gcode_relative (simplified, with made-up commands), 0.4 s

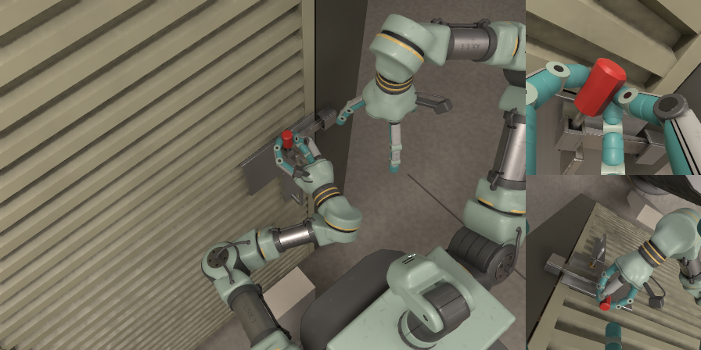R 322 -208 1378, 0 0 -100, 0 100 0, 142, tips 0 -82 147, 71 41 147, -71 41 147. L 509 -135 1201, 97 -24 6, -17 -46 87, 13, tips 0 5 146, 31 -12 146, -5 -3 145. Camera 29 224 2176, 41 -22 -89, -62 -78 -10

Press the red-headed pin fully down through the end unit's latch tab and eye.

T2 G91 G1 X0.4 Y-0.3 Z-16.9 A0.0 B0.0 C0.0 S20.4
